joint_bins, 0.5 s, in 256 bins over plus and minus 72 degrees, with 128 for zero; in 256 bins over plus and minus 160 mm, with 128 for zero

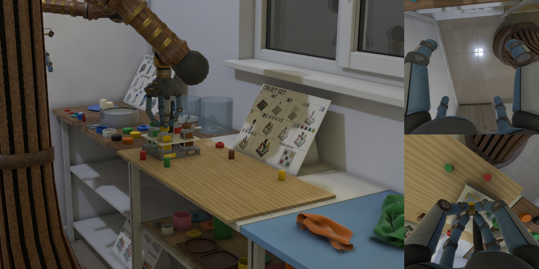R joints 40 47 -107 115 44 -95 5, 453 -7 153, 0 1 -100, 25 97 1, 24, tips 0 -22 179, 22 0 178, 0 21 178, -22 1 179. L joints 20 68 101 130 -66 -96 -20, 110 655 309, 0 0 -100, 66 -75 0, 195, tips 0 110 179, 110 0 179, 0 -110 179, -110 0 179. Torso joints 561. Base. Camera -548 -2062 698, 48 84 -25, 87 -49 0

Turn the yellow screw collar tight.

122 140 124 129 137 135 92 32 128 128 128 128 128 128 128 128 128 128 128 128 128 128 128 128 128 128 128 255 128 128 128 128 128 128 128 128 128 128 128 128 128 128 128 128
